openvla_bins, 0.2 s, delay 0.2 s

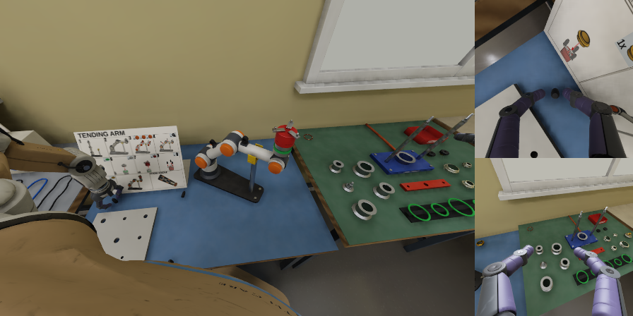R 520 -36 327, 21 -26 94, 97 18 -17, 66, tips 0 -42 146, 0 41 147. L -558 191 714, -27 57 78, 40 -67 63, 28, tips 0 23 146, 0 -22 146. Base. Head 24 47. Camera 663, 0 -68 -73

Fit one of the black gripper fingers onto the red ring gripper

128 128 128 128 128 128 134 128 128 128 128 128 128 128 128 128 128 128 128 36 128 126 128 128 129 128 128 128 128 128 128
